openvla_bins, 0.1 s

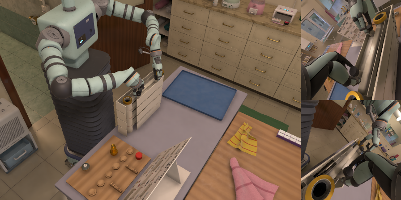R -63 -36 1289, -5 73 68, 51 -57 65, 22, tips 13 16 104, 13 63 106, 6 36 62. L 36 -132 1393, -4 71 70, -38 -66 65, 22, tips 13 -16 104, 12 -64 106, 5 -37 61. Base. Camera 1968, 4 -72 -69

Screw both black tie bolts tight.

128 128 127 130 98 98 69 128 128 128 128 128 128 128 128 128 129 128 128 130 98 99 68 128 128 128 128 128 128 128 128 128 128 128 128
